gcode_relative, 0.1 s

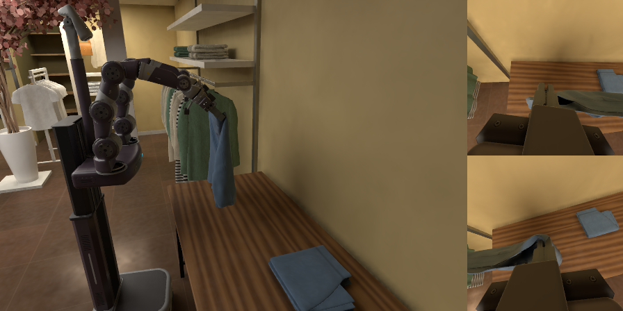R 564 -169 589, 71 3 -70, 4 -100 0, 3. L 565 164 589, 71 -4 -71, -4 -100 1, 6. Base. Camera 414 -1397 877, 15 92 -36, 99 -17 -1

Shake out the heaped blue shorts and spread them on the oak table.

T1 G91 G1 X0.0 Y0.0 Z0.0 A0.0 B0.0 C0.0 S5.3
T2 G91 G1 X0.0 Y0.0 Z0.0 A0.0 B0.0 C0.0 S0.0
